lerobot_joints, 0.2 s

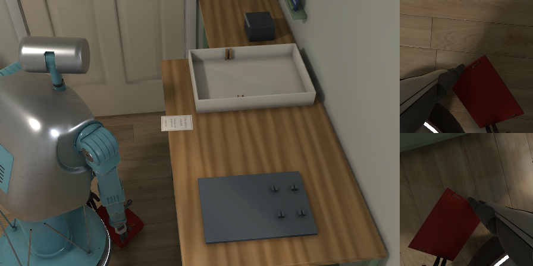R joints 29 -1 -61 19 90 -6 71, 287 -43 152, 16 84 -52, -6 -52 -85, 30, tips 56 104 75, 27 143 97, 4 155 101. L joints 29 -4 -51 15 97 -7 55, 287 40 152, 17 -84 -52, 5 -52 85, 30, tips 55 -104 74, 27 -145 95, 4 -154 101. Torso joints 21. Base. Camera -345 -1144 2049, 51 46 -73, 68 -73 1
{"right_j1.pos": 29.1, "right_j2.pos": -1.4, "right_j3.pos": -60.8, "right_j4.pos": 18.6, "right_j5.pos": 90.5, "right_j6.pos": -6.2, "right_j7.pos": 71.1, "right_grip.pos": 32, "right_thumb_x.pos": 55.6, "right_thumb_y.pos": 103.7, "right_thumb_z.pos": 74.7, "right_index_x.pos": 26.8, "right_index_y.pos": 143.3, "right_index_z.pos": 96.8, "right_middle_x.pos": 4.3, "right_middle_y.pos": 154.7, "right_middle_z.pos": 100.9, "left_j1.pos": 28.8, "left_j2.pos": -3.8, "left_j3.pos": -51.3, "left_j4.pos": 14.9, "left_j5.pos": 96.9, "left_j6.pos": -7.4, "left_j7.pos": 54.7, "left_grip.pos": 32, "left_thumb_x.pos": 55.1, "left_thumb_y.pos": -104.1, "left_thumb_z.pos": 74.1, "left_index_x.pos": 27.4, "left_index_y.pos": -145.4, "left_index_z.pos": 94.9, "left_middle_x.pos": 4.2, "left_middle_y.pos": -153.6, "left_middle_z.pos": 101.5, "t1.pos": 20.7, "forward.pos": 0.0, "left.pos": 0.0, "turn_left.pos": 0.0}

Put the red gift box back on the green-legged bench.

{"right_j1.pos": 29.8, "right_j2.pos": 0.1, "right_j3.pos": -66.4, "right_j4.pos": 21.1, "right_j5.pos": 86.6, "right_j6.pos": -6.5, "right_j7.pos": 81.0, "right_grip.pos": 30, "right_thumb_x.pos": 55.7, "right_thumb_y.pos": 104.1, "right_thumb_z.pos": 75.0, "right_index_x.pos": 26.5, "right_index_y.pos": 143.1, "right_index_z.pos": 97.1, "right_middle_x.pos": 3.3, "right_middle_y.pos": 149.7, "right_middle_z.pos": 105.9, "left_j1.pos": 28.8, "left_j2.pos": -3.6, "left_j3.pos": -50.9, "left_j4.pos": 15.8, "left_j5.pos": 97.3, "left_j6.pos": -8.3, "left_j7.pos": 54.5, "left_grip.pos": 28, "left_thumb_x.pos": 55.2, "left_thumb_y.pos": -103.6, "left_thumb_z.pos": 74.9, "left_index_x.pos": 27.4, "left_index_y.pos": -145.1, "left_index_z.pos": 95.5, "left_middle_x.pos": 2.2, "left_middle_y.pos": -146.3, "left_middle_z.pos": 108.9, "t1.pos": 21.2, "forward.pos": 0.1, "left.pos": 0.1, "turn_left.pos": 0.0}
